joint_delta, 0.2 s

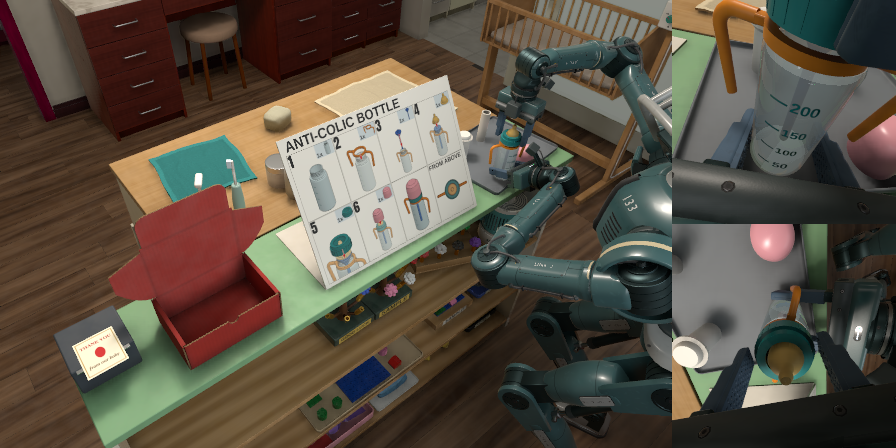R joints 124 39 -101 99 -63 96 -17, 431 -163 135, 1 0 -100, -97 23 -1, 63. L joints 63 -2 -81 111 2 -88 -110, 435 -166 28, 83 -41 -38, -44 -90 1, 52. Torso joints 245. Base. Camera 210 1079 928, 38 -62 -69, -85 -53 0

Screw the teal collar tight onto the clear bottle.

R473503536501483519261500 L500500500500500500500490 B500500500
